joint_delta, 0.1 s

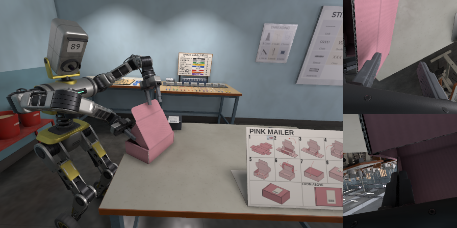R joints 101 4 -122 112 -148 99 131, 492 -26 118, 92 -18 -36, 20 98 1, 2. L joints 126 28 -110 82 -66 68 -53, 549 88 289, 36 -24 -90, 90 -18 41, 62. Torso joints 347. Base. Camera 900 -600 541, -32 87 -39, 93 36 4

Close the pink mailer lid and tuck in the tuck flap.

R500500500499501499500498 L495497500511516518518500 B500500500
